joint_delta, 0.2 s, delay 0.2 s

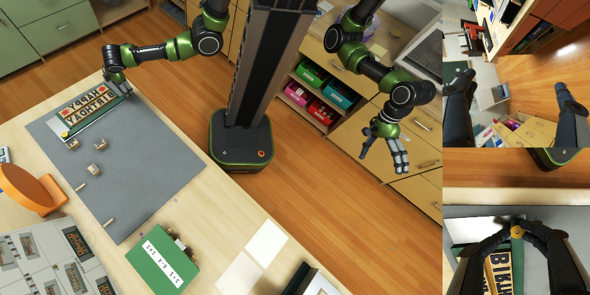R joints 84 6 75 -28 -58 -125, 94 -662 35, 7 8 -99, 63 77 11, 14, tips 0 -17 144, 12 13 146, -12 16 146. L joints 10 -12 124 0 -100 -1, 495 294 252, 77 14 -62, -61 -9 -78, 126, tips 0 75 145, 12 -74 147, -12 -74 147. Torso joints 766. Base. Camera 734 -315 869, -41 10 -91, 2 99 10

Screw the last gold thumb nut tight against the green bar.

R500500501503498504487t500499500i500501500m500501500 Li500500500m500500500 B500500500
